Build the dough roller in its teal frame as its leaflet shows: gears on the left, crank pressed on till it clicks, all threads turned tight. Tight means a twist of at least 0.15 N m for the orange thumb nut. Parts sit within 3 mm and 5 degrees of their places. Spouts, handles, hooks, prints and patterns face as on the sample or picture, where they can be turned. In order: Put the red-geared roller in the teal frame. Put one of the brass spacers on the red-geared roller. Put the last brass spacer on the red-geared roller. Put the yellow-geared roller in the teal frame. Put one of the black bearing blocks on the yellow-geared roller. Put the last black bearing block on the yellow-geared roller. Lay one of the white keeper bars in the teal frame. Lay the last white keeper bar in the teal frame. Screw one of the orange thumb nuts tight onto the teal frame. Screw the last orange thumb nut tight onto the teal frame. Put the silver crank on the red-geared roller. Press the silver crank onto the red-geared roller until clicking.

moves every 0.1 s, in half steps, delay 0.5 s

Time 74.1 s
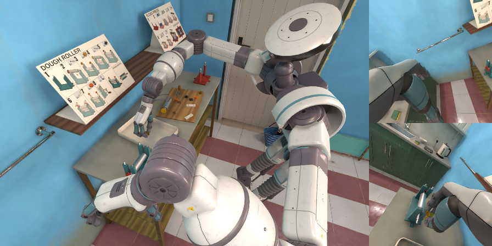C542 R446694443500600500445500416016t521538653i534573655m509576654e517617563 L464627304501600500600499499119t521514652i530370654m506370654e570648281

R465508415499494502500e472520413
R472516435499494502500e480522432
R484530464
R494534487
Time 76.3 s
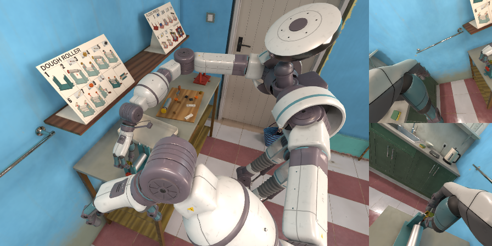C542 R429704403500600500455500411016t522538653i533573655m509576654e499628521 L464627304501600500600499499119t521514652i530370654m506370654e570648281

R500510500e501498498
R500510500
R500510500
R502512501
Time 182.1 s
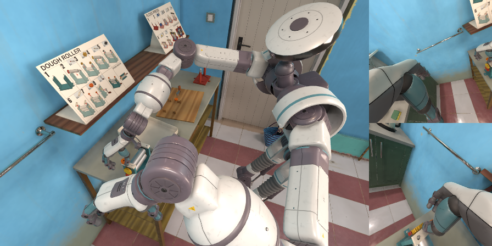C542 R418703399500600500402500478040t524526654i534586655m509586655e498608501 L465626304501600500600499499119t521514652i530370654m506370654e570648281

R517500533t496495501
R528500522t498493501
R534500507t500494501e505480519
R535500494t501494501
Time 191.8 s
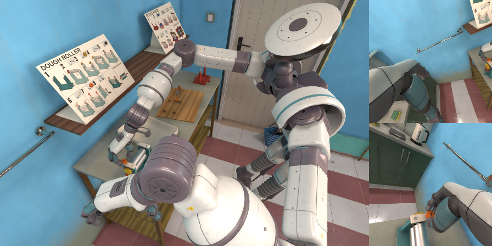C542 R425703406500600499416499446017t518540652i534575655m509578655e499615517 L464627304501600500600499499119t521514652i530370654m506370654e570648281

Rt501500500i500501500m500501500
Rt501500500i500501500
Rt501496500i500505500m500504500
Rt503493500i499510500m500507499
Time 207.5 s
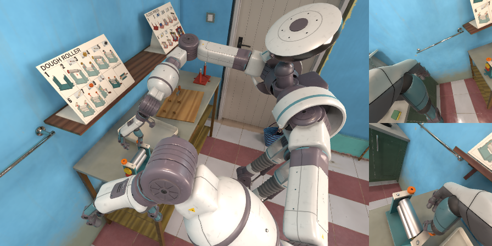C542 R429703432501600500402501478037t524529654i534586655m509586655e504615538 L465627304501600500600499499119t521514652i530370654m506370654e570648281

R531500515t500495501
R534500501t501494501
R533500487t502494501
R526500474
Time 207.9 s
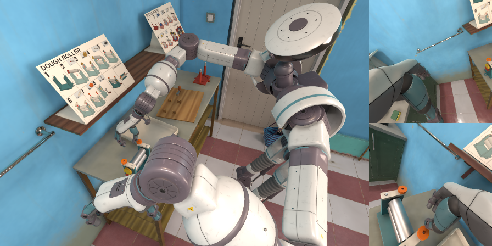C542 R425703438501600500402501478030t521536652i534586655m509586655e505614540 L464627304501600500600499499119t521514652i530370654m506370654e570648281

R515500463t505497501e490494477
R499500461500500500500t505501500
R483500463t506504500
R469502475t504507499
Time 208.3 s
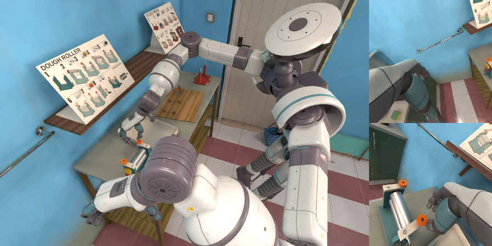C542 R431703442500600500402500478033t517533653i534586655m509586655e508614546 L464627304501600500600499499119t521514652i530370654m506370654e570648281

R461500489t502508499
R461500506t499508499
R466500521t497507499e500498500
R478500532t495504499
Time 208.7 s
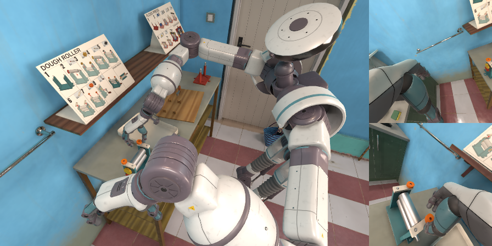C542 R434703436500600499402500478043t520523654i534586655m509586655e506614542 L465626304501600500600499499119t521514652i530370654m506370654e570648281

R491500537t494500500
R507500535
R520500530t496496501
R529500518t498494501
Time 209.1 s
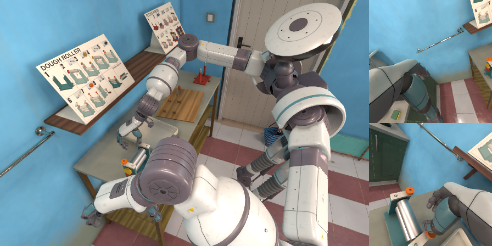C542 R428703432501600500402501478036t527530653i534586655m509586655e504615538 L464627304501600500600499499119t521514652i530370654m506370654e570648281

R534500507t499494501e509492516
R524500499t501494501
hold
Rt503497501
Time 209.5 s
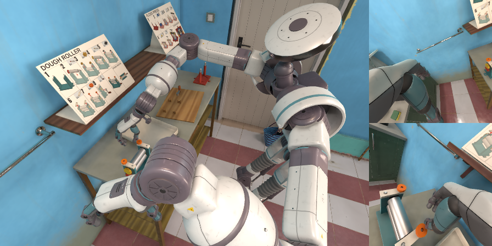C542 R426703439500600499402500478030t521536652i534586655m509586655e506615542 L464627304501600500600499499119t521514652i530370654m506370654e570648281

Rt504498500
R501502498
R511500489t504500500
R520500478t504501500
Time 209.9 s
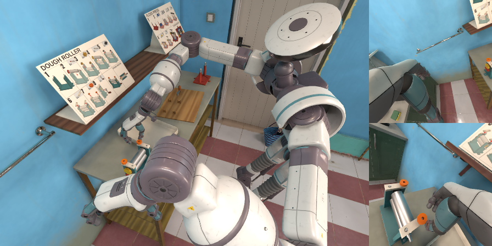C542 R431703442500600499402500478035t518530653i534586655m509586655e508614546 L464626304501600500600499499119t521514652i530370654m506370654e570648281

R514500465t505502500
R503500460t505504500
R486500464t504506500
R473500472t502508500e486500466
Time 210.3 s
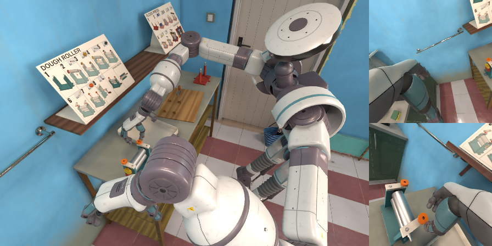C542 R431703442500600499402500478038t519527653i534586655m509586655e508614546 L464627304501600500600499499119t521514652i530370654m506370654e570648281

R464500488t500508499e489500474
R463500500500498500500t498507499e493502484
R469498513499484502500t497505499e502502505
R477500519499468502500t496502499e509500521
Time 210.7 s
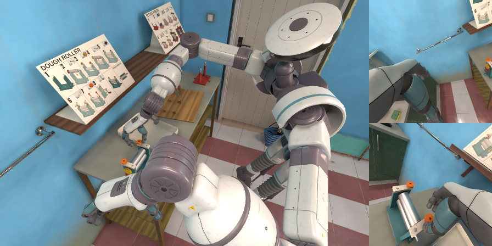C542 R434703436500600499402500478042t523524654i534586655m509586655e506614543 L465626304501600500600499499119t521514652i530370654m506370654e570648281

R492500525499460502500t496500500
R507500526500460500500t496498500
R522500522500460500500t497496501
R533500515498458499500t498494501
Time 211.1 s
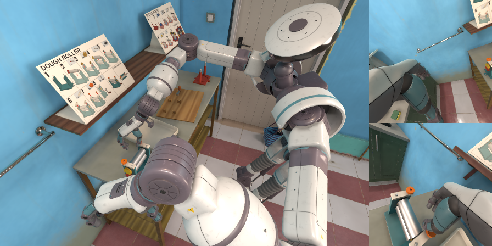C542 R428703432501600500403501478034t526532653i534586655m509586655e504615538 L464627304501600500600499499119t521514652i530370654m506370654e570649281

R543502500498458499500t499492501e514502529
R546502488498460499500t501491501
R542500471500460500500t504490501
R539500462498460499500t509491502
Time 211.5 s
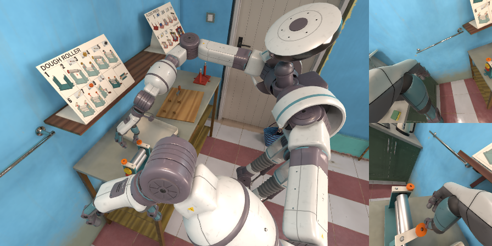C542 R426703437500600500411500454029t522536652i534586655m509586655e506615543 L464627304501600500600499499119t521514652i530370654m506370654e570648281

R543500468499460497500t514493502
R546502476499460497500t519498502
R530502463498460499500t520504501e490530483
R501498449500462500500t504505500
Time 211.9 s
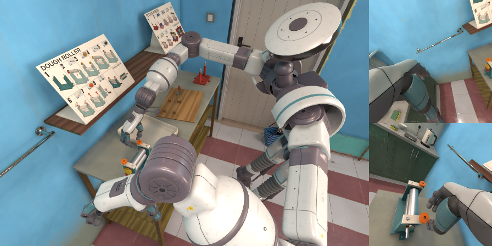C542 R433703438500600500429500430031t513535652i534586655m509586655e509615549 L464627304501600500600499499119t521514652i530370654m506370654e570648281

R477500450501462498500t497505500
R460504465501462498500t494504500
R450502491498470499500
R452500513498482499500
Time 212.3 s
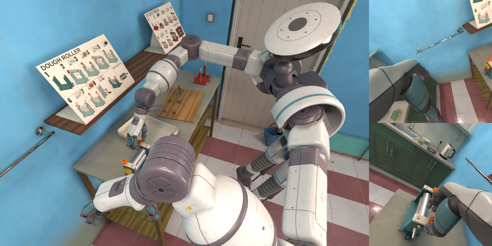C542 R440704433500600500452500412042t521524654i534586655m509586655e509620550 L464627304501600500600499499119t521514652i530370654m506370654e570648281

R461498538500492500500e499512497
R475498550e506502517
R497500557e515498538
R517500554e522496552
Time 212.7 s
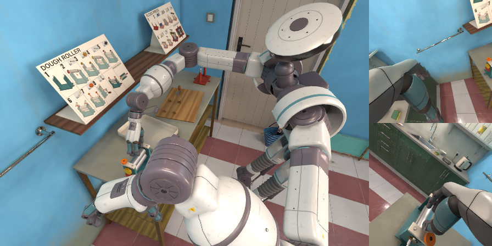C542 R437703424500600500479500402037t523529654i534586655m509586655e504629539 L464627304501600500600499499119t521514652i530370654m506370654e571648281

R539502542e525492555
R550500525e523492550
R537498510e514492529
hold
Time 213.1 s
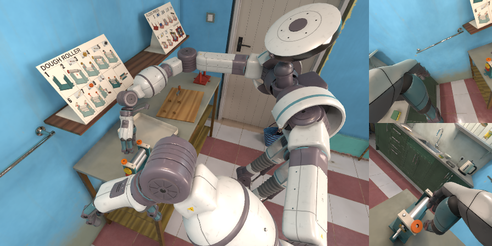C542 R429703430500600500488500401036t522530654i534586655m509586655e504633538 L464627304501600500600499499119t521514652i530370654m506370654e570649281

hold
hold
hold
hold
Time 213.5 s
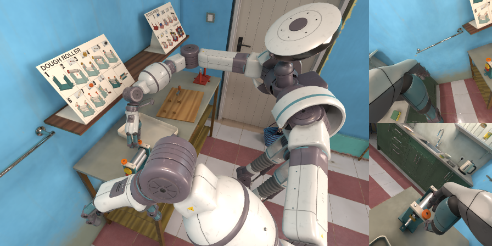C542 R436703439500600500487500401036t522530654i534586655m509586655e508632548 L464626304501600500600499499119t521514652i530370654m506370654e570648281

Rt500504500i500496500m500496500
Rt500506500i500494500m500494500
hold
Rt500505500i500494500m500494500
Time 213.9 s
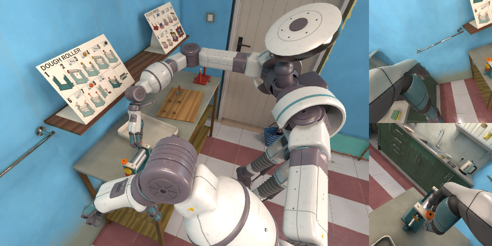C542 R437703439500600500487500401036t522530654i534586655m509586655e509631549 L464627304501600500600499499119t521514652i530370654m506370654e570648281

Rt500505500i500494500m500494500
Rt500502500i500494500m500494500
Rt500507498i499497499m500497498
Rt501519494i498492497m499492496
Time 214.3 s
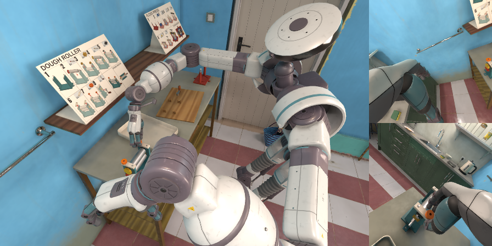C542 R437703439500600500487500401030t522533654i534583655m509583655e509631549 L464627304501600500600499499119t521514652i530370654m506370654e570648281

Rt503531489i498487495m499487493
Rt504532488i498485494m499485493
R500500500500506500500t504532488i498483494m499484493
R501498498500518500500
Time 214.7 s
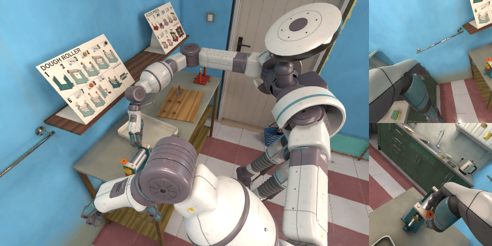C542 R437703439500600500487500401022t522536654i534578655m509578656e509631549 L464627304501600500600499499119t521514652i530370654m506370654e570648281

R500498500500532500500
R500500500500546500500
R500500500500554500500e506440511
R497500501500556500500
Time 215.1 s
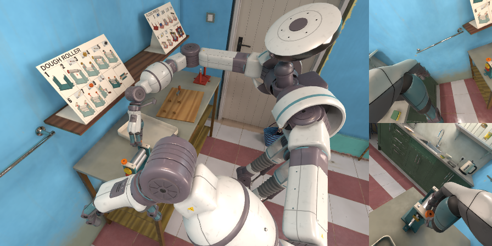C542 R437703439500600500487500401019t521538653i534578655m509578654e509632549 L464627304501600500600499499119t521514652i530370654m506370654e570648281

R497500501499556502500t509532488i497488496m499482492e504450501
R497500503500556500500e503482503
R497498503500550500500t514532488
R495498502502538501500
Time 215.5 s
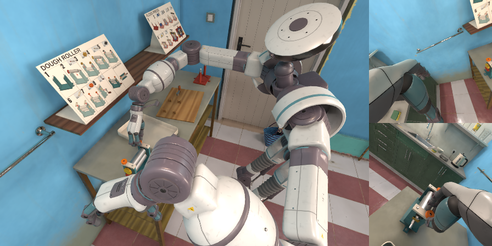C542 R438704439501600500467500406018t519538653i534575654m509578655e510627552 L464627304501600500600499499119t521514652i530370654m506370654e570648281

R495498502502528501500
R500500500500500500500t517531489i497489496m498481492
hold
hold
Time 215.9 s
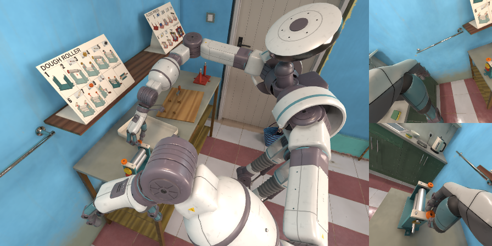C542 R438704439501600499433500426016t514540652i534573654m509579655e511618553 L465627304501600500600499499119t521514652i530370654m506370654e570648281

Rt517531488
hold
Rt516530489m500482492
Rt507515496i498495498m500491497
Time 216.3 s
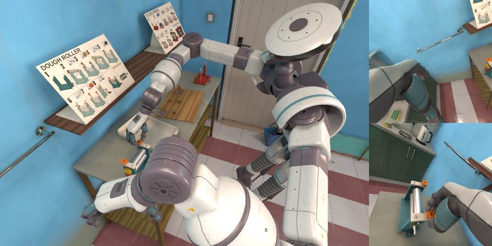C542 R438704438500600499422500437016t514540652i534573654m509579655e511618553 L465627304501600500600499499119t521514652i530370654m506370654e570648281

R497500501500504500500t499500500i500501500m500499500
Rt499500500m499500500
R497502501500502500500t499500500i500501500m500501500
R499502502t501500500i500501500
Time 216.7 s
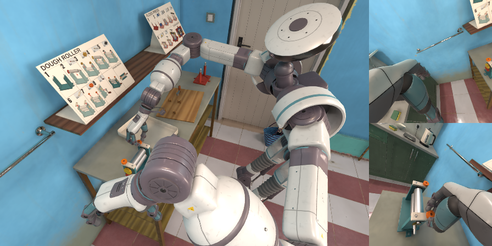C542 R438704438500600499424500435016t517540652i534573654m508578655e511618553 L464627304501600500600499499119t521514652i530370654m506370654e570648281

Rt501499500i500502500m500501500
Rt502495499i500507500m500505499
Rt504492500i500510500m501507499
Rt505494500i499510500
Rt504498501i499505501m501501500
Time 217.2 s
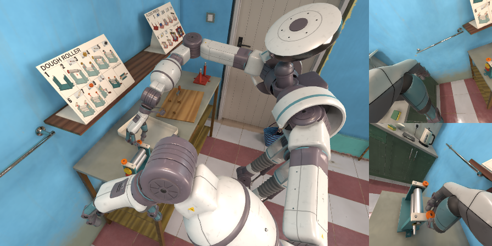C542 R438704438500600499423500436020t515537653i535575654m507580655e511618553 L465627304501600500600499499119t521514652i530370654m506370654e570648281

Ri499500500m501498500
R500486500i500498500
R500468500
R504456510500498500500t501500500e509472510
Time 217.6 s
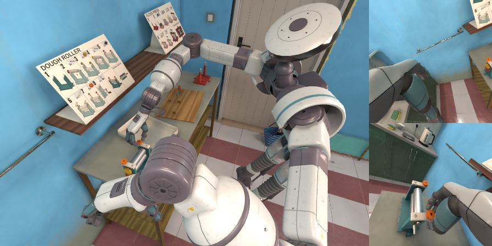C542 R438704439500600499423500436029t517534652i535581654m508584654e511618553 L464627304501600500600499499119t521514652i530370654m506370654e570648281

R511460526
R520470551
R533490580501498498500
R538508599e556500581
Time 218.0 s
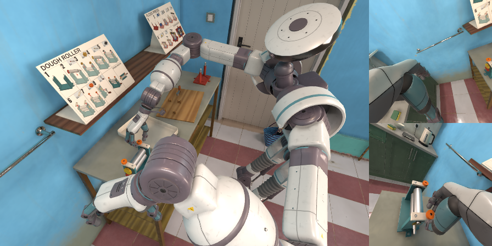C542 R438703439500600499423500436033t520531653i534585654m509585654e511618553 L464627304501600500600499499119t521514652i530370654m506370654e570648281

R536522605500498500500e560506580
R533534601500496500500e562514577
R530544598e560522570
R528548595501498498500e559524562
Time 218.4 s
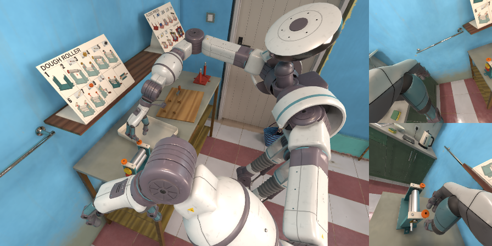C542 R440695444500600499424500435033t521532653i534584654m509585654e515613559 L464627304501600500600499499119t521514652i530370654m506370654e570648281

R528548595501498498500e560524559
R530548596e562522555
R530550598500496500500e562522551
R528548597
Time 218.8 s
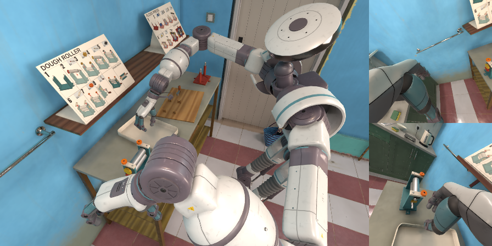C542 R447699465500600499425499434033t521531653i534584654m509585654e527615576 L464627304501600500600499499119t521514652i530370654m506370654e570648281

R530550596503498499500
R529548594503498499500
R527550593e558518534
R523554578500498500500e544516524
